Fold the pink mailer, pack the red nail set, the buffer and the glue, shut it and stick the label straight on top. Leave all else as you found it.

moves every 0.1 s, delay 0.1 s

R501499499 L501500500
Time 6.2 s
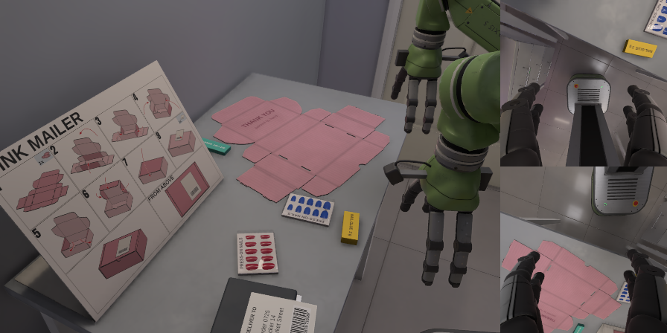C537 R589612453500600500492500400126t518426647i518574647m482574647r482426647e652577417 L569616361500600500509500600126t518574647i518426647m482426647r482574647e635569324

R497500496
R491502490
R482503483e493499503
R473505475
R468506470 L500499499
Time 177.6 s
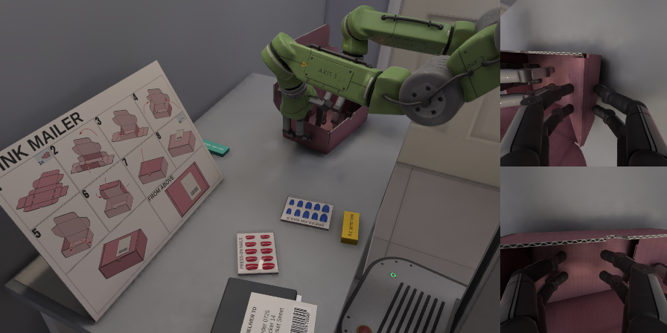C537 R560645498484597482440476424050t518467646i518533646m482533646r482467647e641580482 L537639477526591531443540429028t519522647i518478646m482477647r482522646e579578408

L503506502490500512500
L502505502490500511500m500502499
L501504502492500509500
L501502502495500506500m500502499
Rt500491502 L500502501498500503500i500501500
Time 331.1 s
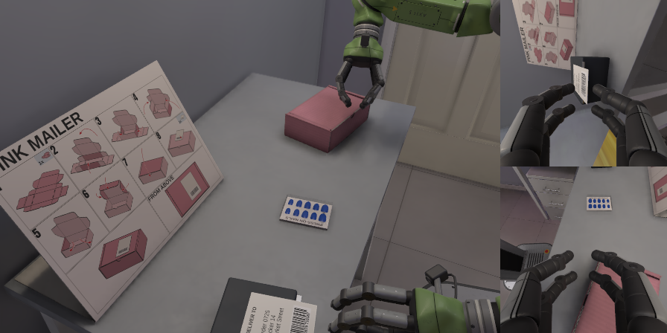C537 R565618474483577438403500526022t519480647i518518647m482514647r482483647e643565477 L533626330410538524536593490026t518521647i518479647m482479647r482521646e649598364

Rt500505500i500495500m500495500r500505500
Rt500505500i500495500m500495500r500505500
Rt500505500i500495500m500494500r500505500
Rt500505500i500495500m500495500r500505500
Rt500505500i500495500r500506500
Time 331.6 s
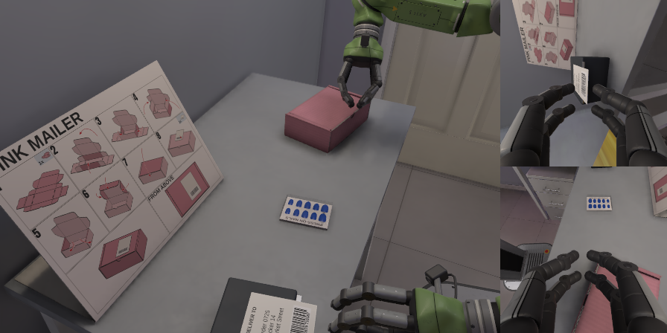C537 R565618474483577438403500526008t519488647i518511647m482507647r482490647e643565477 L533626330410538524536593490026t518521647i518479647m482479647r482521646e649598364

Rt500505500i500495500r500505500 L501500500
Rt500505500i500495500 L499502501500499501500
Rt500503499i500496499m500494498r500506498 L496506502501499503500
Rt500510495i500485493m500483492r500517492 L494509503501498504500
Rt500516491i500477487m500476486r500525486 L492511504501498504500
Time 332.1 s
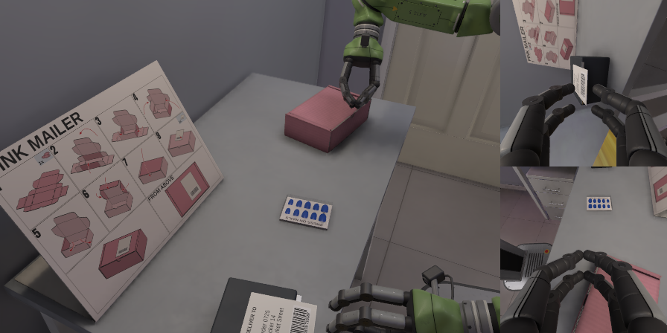C537 R565618474483577438403500526000t519493647i518506647m482506647r482493648e643565477 L531628330409535523534594492026t518521647i518479647m482479647r482521646e649599364

Rt500508496i500488494m500486493r500515493 L489510505501498503500
Rt500502499i500496498m500495497r500506497 L487507504500499502500
L486503504500499501500
Rt500502499i500496498 L487501503
Rr500506497 L490500503
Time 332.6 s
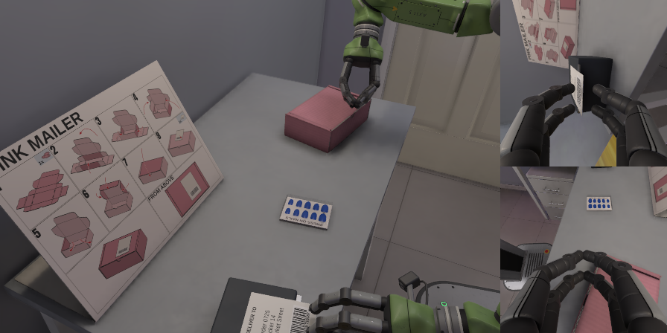C537 R565618474483577438403500526000t519493646i518506647m482506647r482494647e643565477 L524632333407531521531595493026t518521647i518479647m482479647r482521646e645600362

Ri500496498m500495497r500505497 L494500502
L498500501
hold
Rm500495498
Rt500502499
Lt500496500i500506500m500505500r500496500
Lt500495500m500506500r500495500
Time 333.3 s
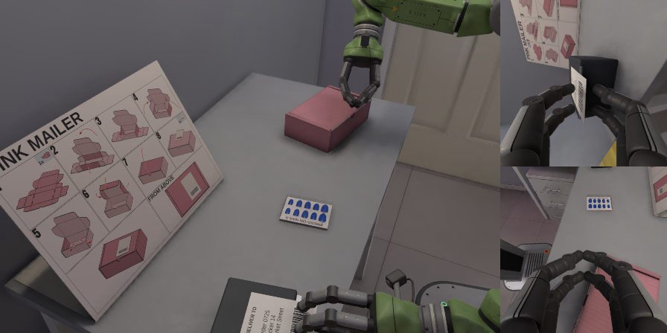C537 R565618474483577438403500526000t519493646i518506646m482506646r482494646e643565477 L522632333407531520531595493024t518520647i518480647m482480647r482520647e644600361

Rm500495498r500504498 Lt500495500i500506500r500495500
Lt500495500i500506500m500506500r500495500
Lt500495500i500506500m500506500r500495500
Lt500495500i500506500m500506500r500495500
Rm500496498 Lt500495500i500506499m500506499r500495500
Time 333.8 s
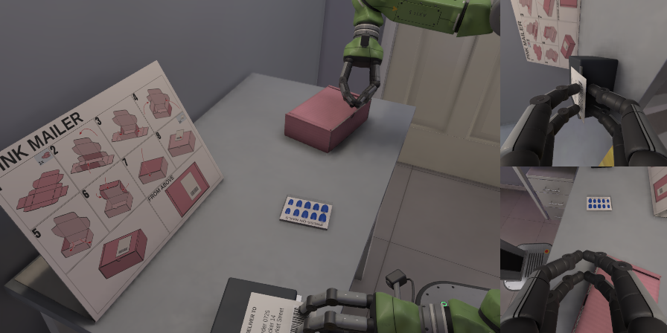C537 R565618474483577438403500526000t519493646i518506646m482506646r482494646e643565477 L522632333407531520531595493007t518512647i518489647m482489647r482512647e644600361

Lt500495500i500506499m500506499r500495500
Lt500495500i500501499m500501499r500495500
Lt500495500r500495500
Lt500498499i500505498m500504498r500497498
Lt500495497i500514495m500513495r500491495
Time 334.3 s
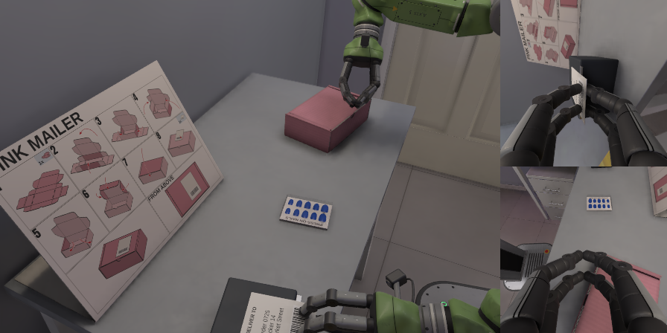C537 R565618474483577438403500526000t519493646i518506646m482506646r482494646e643565477 L522632333407531520531595493000t518505647i518490647m482490647r482506647e644600361

Rr500504498 Lt500490494i500521490m500520491r500485491
Lt500489493i500521489m500520490r500482490
Ri500497498 Lt500489494i500520490
Lm500518491
hold
hold
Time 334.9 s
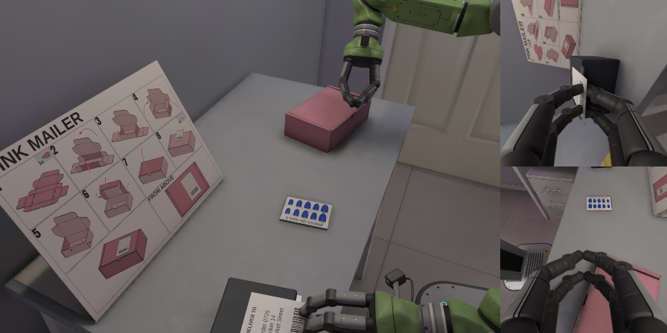C537 R565618474483577438403500526000t519493646i518506646m482506646r482494646e643565477 L521632333407531521530595493000t518505645i518493646m482493646r482505645e644600361

L502501500500500500500
L503499500
Rm500497498 L504497499
L505495499
Rr500503498 L507491499
L509488498
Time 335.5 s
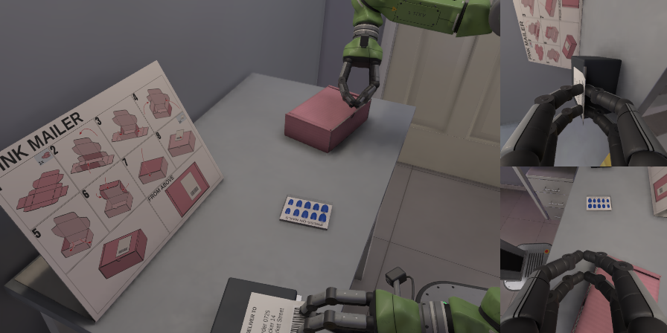C537 R564618474483577438403500526000t519493646i518506646m482507646r482494646e643565477 L522630333407531521530595493000t518505645i518494646m482494646r482505645e645600362

L509485498r500485493
L508482499
Ri500496499 L509480499
L509477498
L508477498
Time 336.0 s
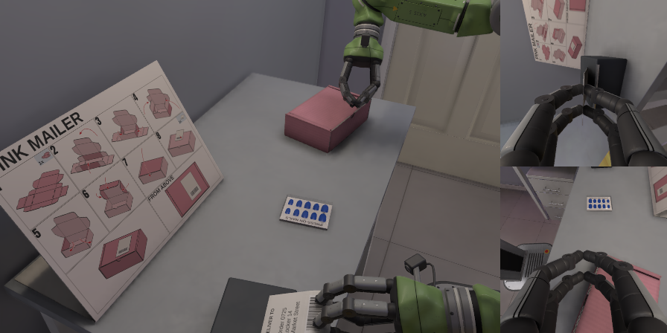C537 R565618474483577438403500526000t519493646i518506646m482506645r482493645e643565477 L527620332407531520530595493000t518505645i518494646m482494646r482505645e648598364

L507482499
Ri500496498 L505488499
hold
L501498500
hold
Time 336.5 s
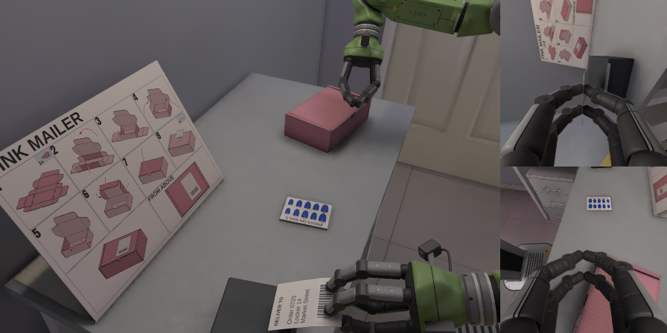C537 R565618474483577438403500526000t519493646i518506646m482506645r482493645e643565477 L529615332407531520530595493000t518505645i518494646m482494646r482505645e649598364

hold
R501499509500502500500 L499500509500503500500
R502499519500505500500 L497499521500506500500
R501499531500508500500 L494499533499508499500
R501500540500510500500 L492499542499511498500
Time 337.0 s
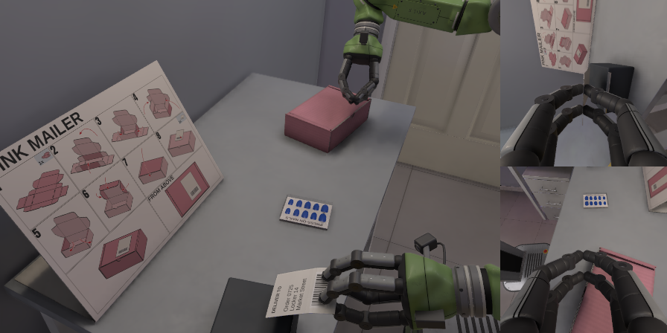C537 R565617482479577439405500533000t519493646i518506646m482506645r482493645e643565479 L527615340409532527531595490000t518505645i518494646m482494646r482505645e649598364

R501500544500511500500 L490499546500512499500
R501499545500512500500 L490499547500512499500
R501499544501512500500 L491499547499512498500
R501499544501512500500 L491499546499513498500
R501499544501511500500 L492499546500512499500
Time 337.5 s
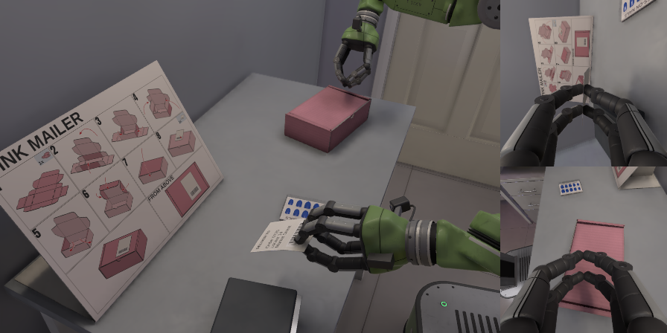C537 R565617507467577445415500552000t519493646i518506646m482506645r482493645e643564489 L522615367419535546531593482000t518505645i518494646m482494646r482505645e646597363

R501499542500511500500r500504499 L493499545500511499500
R500499534500509500500 L500500546499509499500
R501499523501506500500 L507498545500506499500
R501499511501504501500 L513499545
L516499544500501500500
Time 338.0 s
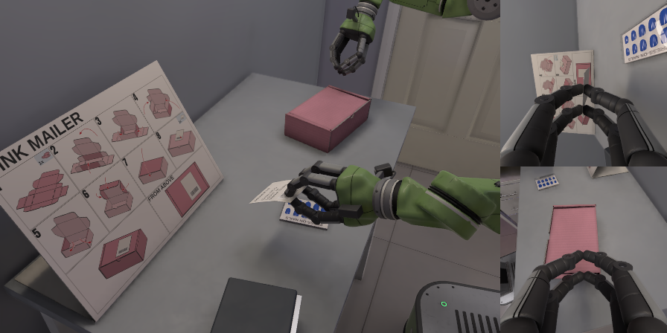C537 R565617523459576450423500564000t519493646i518506646m482507645r482494646e642563496 L523615392426537556530593478000t518505645i518494646m482494646r482505645e647597364

R501499498501500500500 L517499544
R501499498 L517499544
L517500545501501500500
L517499545
L517500545500501500500
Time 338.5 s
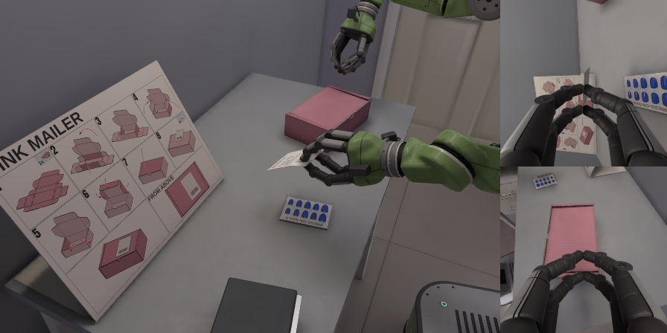C537 R565617523459577451423500564000t519493646i518506646m482507645r482494646e642563496 L533615417426537556530593477000t518505645i518494646m482494646r482505645e654596364

L517499544
L517500544500502500500
Rt500501499i500497499 L517499545t500490495i500520489m500518491r500486493
L516499545
L517500545
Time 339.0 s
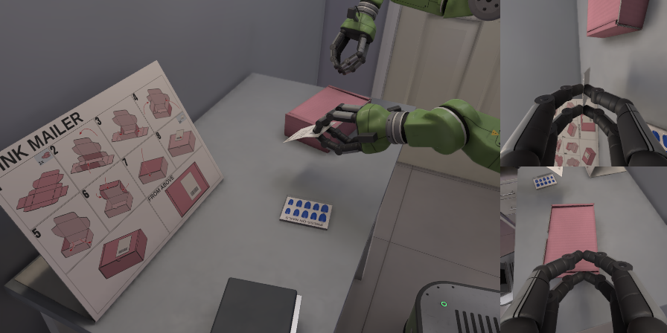C537 R565617523459577451423500564000t519493646i518506646m482507645r482494646e642563496 L542615442427537557529593477000t518505645i518494646m482494646r482505645e652595363

Rt500502499 L517499544
L517498544500501500500
L517499544
L517500545
L517500545501501500500
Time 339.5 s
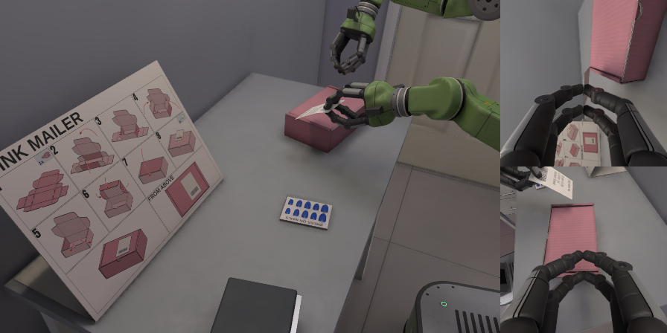C537 R565617523459577451423500564000t519493646i518506646m482507645r482494646e642563496 L551615467427537558529593476000t518505645i518494646m482494646r482505645e645595371

L517499544
L517499544
L516499542500501499500
Rt500503499i500496499 L513499534
L510499524500501500500
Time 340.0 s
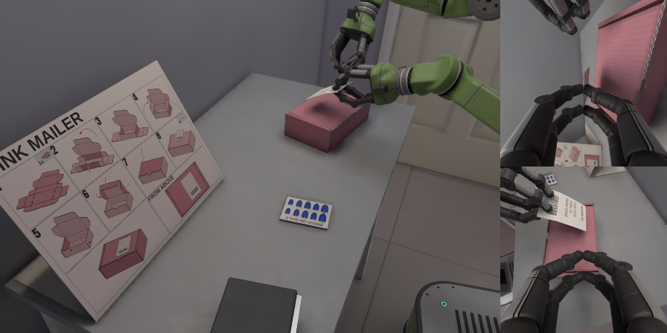C537 R565617523459577451423500564000t519493646i518506646m482507646r482494646e642563496 L560615490428537558529593476000t518505645i518494646m482494646r482505645e640594385

Ri500496498 L506500511
L502499502
hold
hold
Rr500503499 L501499499
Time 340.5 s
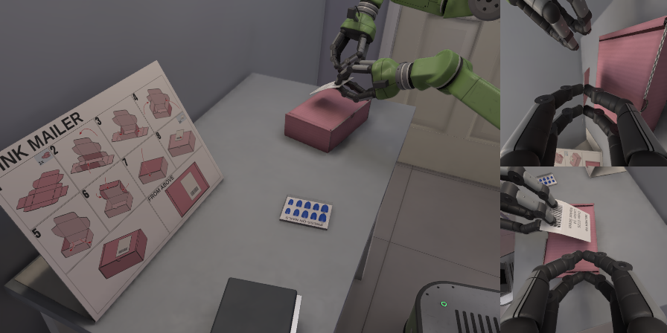C537 R565617523459577451423500564000t519493646i518506646m482507645r482494646e642563496 L561615494428537559529593476000t518505645i518494646m482494646r482505645e639594387

Rt500502499
L501499499
L501499498
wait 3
R498499496 L500503499
R494500491499500499500 L500509500
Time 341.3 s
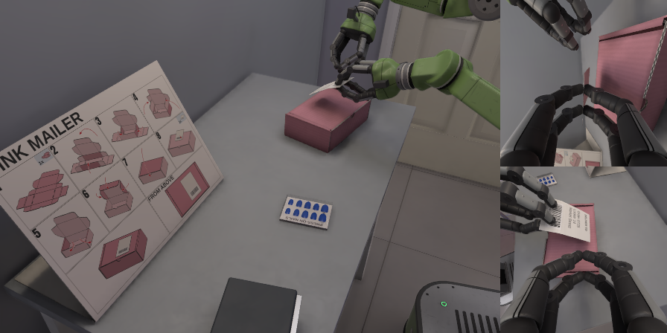C537 R565617523459577451423500564000t519493646i518506646m482507645r482494646e642563496 L561615493428537559529593476000t518505645i518494646m482494646r482505645e639594387

R489500486i500497499 L499514500500501500500
R485500483499500498500e491506496 L499517499499501499500e499500501
R484500481498500498500e490508496 L501515498499500498500e499501502
R484500480498500498500e490504496 L502512497498500497500m500519490r500487494e499501502
R485500481498501498500 L503510497496500496500e498499502
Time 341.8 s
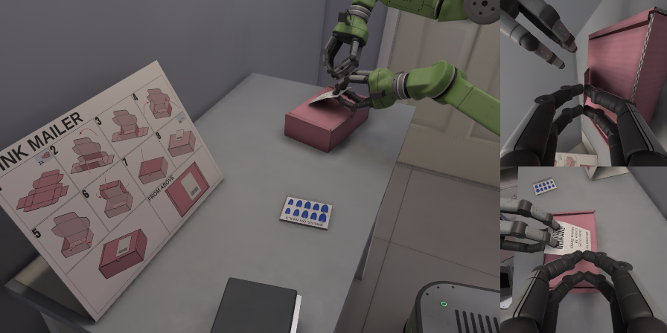C537 R557618515462577448423504564000t519493646i518506646m482507645r482494646e637565494 L561623494430540559531592475000t518505645i518494646m482494646r482505645e639594387

R485500481 L503509497495500495500
R485502481499500499500 L503507498496500495500
R486504482499500499500 L502504499497500495500
R488509485499500499500 L501501499
R491512488 L500499499
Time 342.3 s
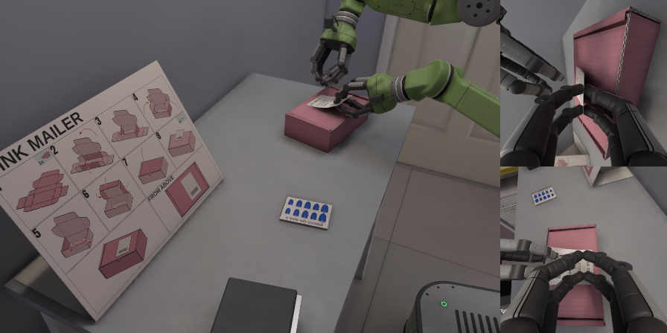C537 R549620505464576447424508564000t519493646i518506646m482507645r482494646e632565492 L562627493433550556538587468000t518505645i518494646m482494646r482505645e638593389

R496513492
R499513496
R501513498
R501513499i500496498
R501510499
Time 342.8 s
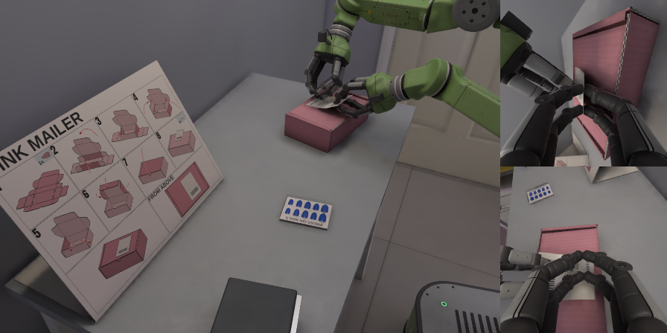C537 R547628503464576446424509564000t519493646i518506646m482506645r482493646e631568491 L562628493433550556538587468000t518505645i518494646m482494646r482505645e638593389

R502509499r500504498
hold
hold
hold
Lt500495498i500511495m500509496r500493497
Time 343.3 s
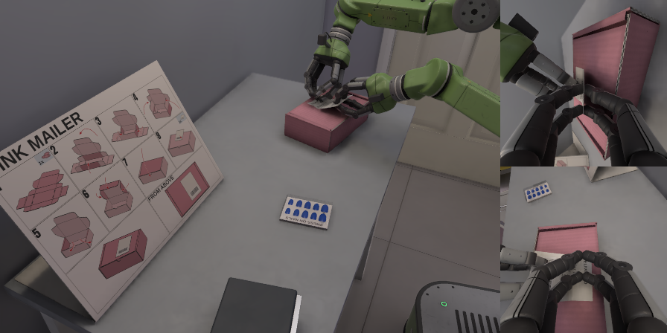C537 R546628503463576446424508564000t519493646i518506646m482504644r482492645e631568492 L562627493433550556538587468000t518505645i518494646m482494646r482505645e638593389

L501498499t500501500i500501500m500501500r500499500
L500497499i500499500m500499500r500501500
L500497499t500501500i500498500m500498500r500502500
L500497499t500502499i500497499m500498499r500502499
L500497499i500497500m500497500r500502500
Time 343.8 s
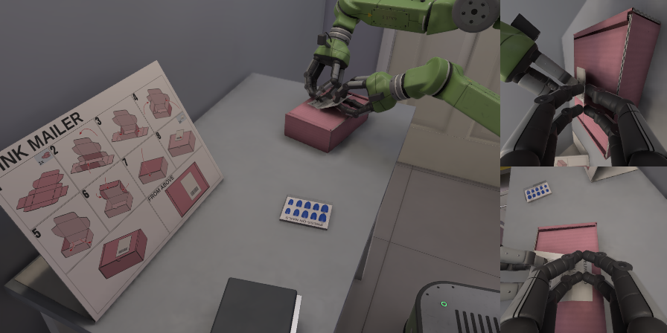C537 R546628503463576447424508564000t519493646i518506646m482504644r482492645e631568492 L561627493433550556538587468000t518508646i518493646m482492646r482508646e638593389

L500496499t500509499i500491500m500491500r500509499
L500496499t500516500i500486501m500486501r500517500
L501496499t500522499i500482500m500482500r500524499
L501496499t500522498i500483500m500484500r500524498
L501497499t500517498i500489500m500489500r500519498
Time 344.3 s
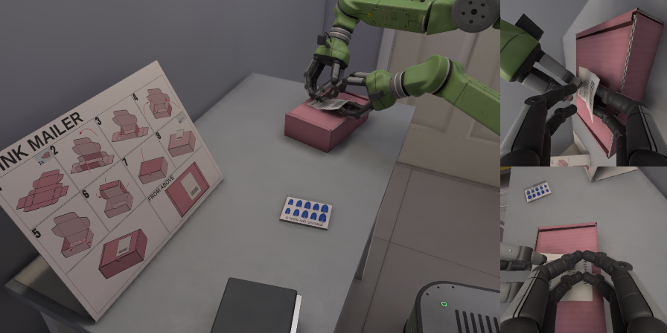C537 R546628503463576446424508564000t519493646i518506646m482504644r482491645e631568492 L561625493433549556538587469037t518529646i518477647m482477646r482526646e637592389

Lr500516498
Ri500497499 L504501497t500504500i500504500m500504500r500505500
Rt500504499i500495498m500498500r500508498 Lt500487499i500518495m500519495r500484497
Rt500503499i500496498r500507499 L503502497t500475496i500532489m500532489r500469492
Rt500502499i500497499m500499501r500506499 Lt500471494i500534485m500534485r500464487
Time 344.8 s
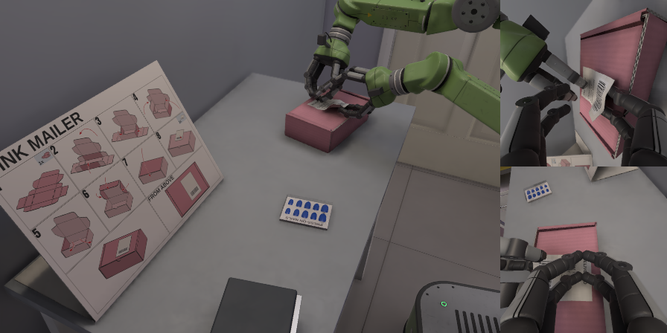C537 R546628503463576446424508564000t519493646i518506646m482504644r482491645e631568492 L561624493433549556538587468038t518534645i518480644m482480644r482527645e637592389

Lt500503502i500483504m500483504r500510502
Lt500514505i500471509m500470509r500522504
Lt500516505i500468509m500467509r500527505
Li500486502m500486502r500519502
Lt500501500i500496500m500497500r500513500
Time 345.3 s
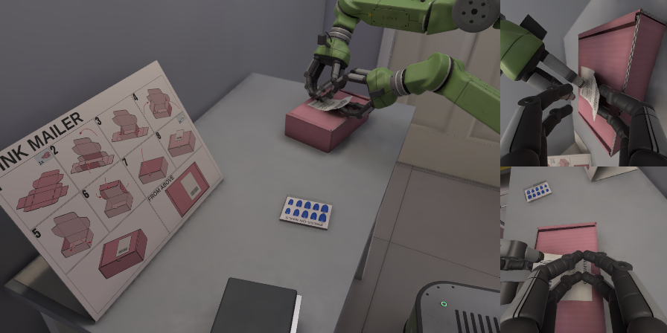C537 R546628503463576447424508564000t519493646i518506646m482504645r482491646e631568492 L561624493433549556538587469045t518532647i518470646m482469647r482532647e637592389

Rm500500499 Lm500501500r500510500
Rm500500499 Lr500508500
Rm500500499 L501503498
Rm500499500r500505499 L503503497r500507500
Ri500496498 L504502496r500506500
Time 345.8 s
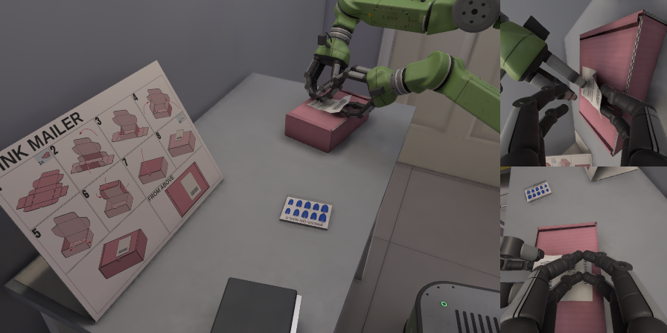C537 R546628503463576447424508564000t519493646i518506646m482505644r482492645e630568492 L561623493433549556538587468047t518532646i518468646m482468647r482535647e638592389

L506502494r500505500
L508502493r500504500
L509502492r500503499
L509501492r500503499
R502508498 L505500495r500501499
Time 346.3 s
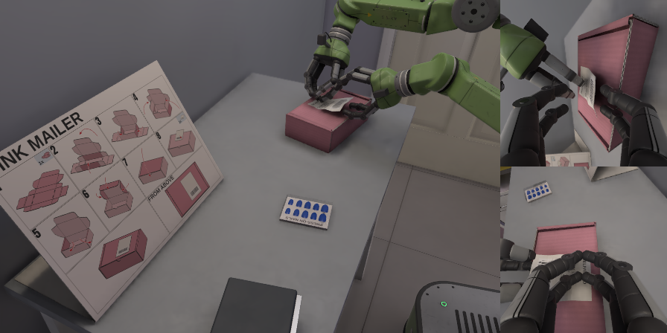C537 R546628503463576446424508564000t519493646i518506646m482504644r482491646e630568492 L564624490433550556538587468047t518532646i518468646m482468647r482536647e640593386

L502500498r500500499
Lr500496500
Lr500495500
Rr500506499
hold
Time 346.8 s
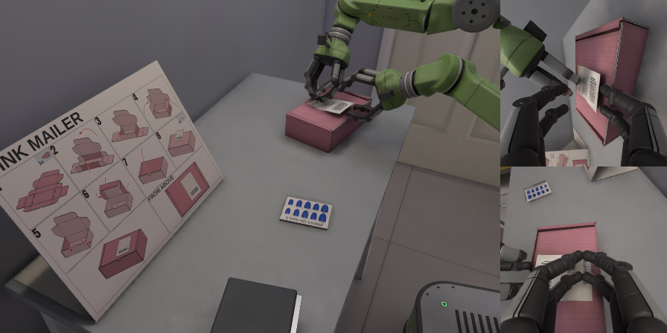C537 R546628503463576447424508564000t519493646i518506646m482504644r482491646e630568492 L565624490433550556538587468047t518532646i518468646m482468647r482533647e640593385

hold
hold
L498501500
hold
hold
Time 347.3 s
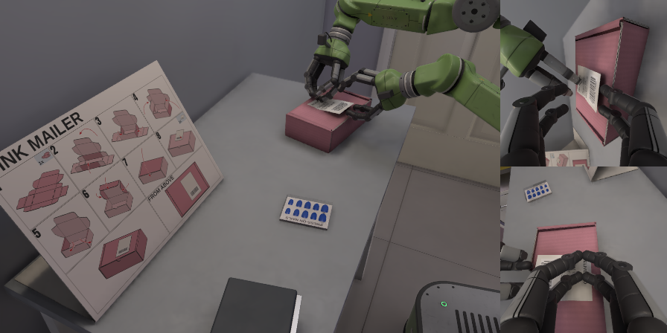C537 R546628503463576447424508564000t519493646i518506646m482504644r482491646e630568492 L565624490433550556538587468047t518532646i518468646m482468647r482532647e640593385

Rm500498500
hold
L501500499
R503505497501500501500 L506500495
R505500496502500502500i500497499 L511499489
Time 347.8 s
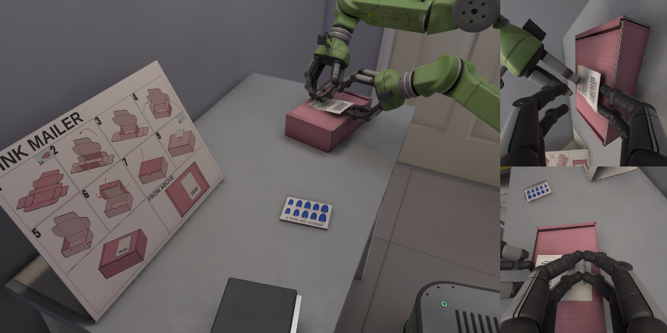C537 R546628503463576447424508564000t519493646i518506646m482504644r482491646e631568491 L565624489433550556538587468047t518532646i518468646m482468647r482532647e641594384

R507494494503500504500 L512497480499500499500
R510488491504500505500 L509495472498500498500
R513488488r500505498 L498493465497500497500
R515494487 L487492463497500497500
R513503490500499501500 L481492463497500496500
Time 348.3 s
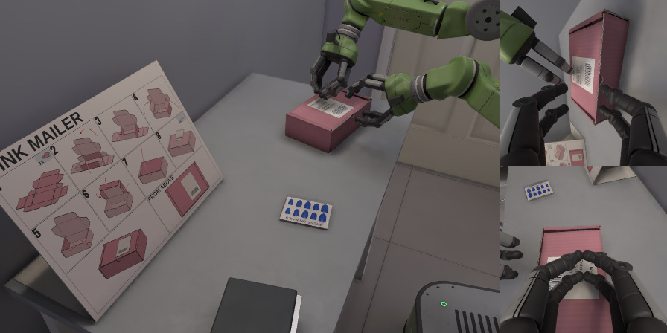C537 R551625499459577451424500565000t519493646i518506646m482506645r482493646e640571484 L567622476436554554541584465047t518532646i518468646m482468647r482532647e645594373

R509509493 L479493463496500495500
R504512496500500500500 L479494464496500495500
R502511498 L480493465496500496500
R502501499 L485494471497499497500
R503494498 L490496481498499498500
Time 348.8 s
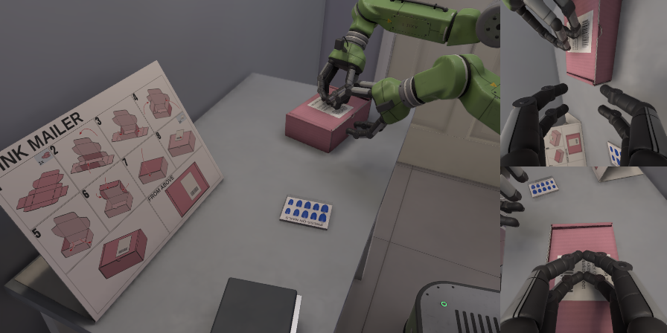C537 R554628497458577451423500564000t519493646i518506646m482506645r482493646e642573483 L556618457441563551548578460047t518532646i518468646m482468647r482532647e646591369

R505489496m500497499 L495499490
R508488493r500504498
R512493490
R514499489
R512507491
